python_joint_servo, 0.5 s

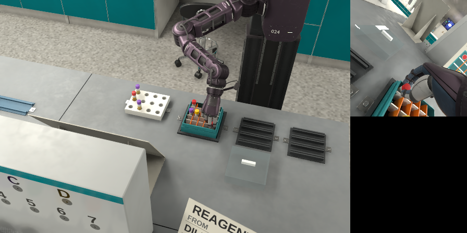R joints 65 61 -73 103 45 -65 59, 550 -273 68, 3 0 -100, 98 -18 3, 11, tips 12 28 104, 20 51 105, 5 52 105, -9 36 47, -18 35 43. Torso joints 665. Base. Camera 1581 -300 1158, -69 -8 -72, -11 99 -1
arm.servo_j([1.131, 1.057, -1.270, 1.806, 0.780, -1.136, 1.037])
arm.gripper.move(0.011)
arm.move_thumb(0.012, 0.028, 0.104)
arm.move_index(0.020, 0.051, 0.105)
arm.move_middle(0.005, 0.052, 0.105)
arm.move_ring(-0.009, 0.036, 0.047)
arm.move_little(-0.018, 0.035, 0.043)
torso.move(0.665)
base.move(0.000, 0.000, 0.000)

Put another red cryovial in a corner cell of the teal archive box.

arm.gripper.move(0.029)
arm.move_thumb(0.013, 0.019, 0.105)
arm.move_index(0.020, 0.060, 0.105)
arm.move_middle(0.005, 0.060, 0.105)
arm.move_ring(-0.009, 0.035, 0.050)
arm.move_little(-0.018, 0.034, 0.046)
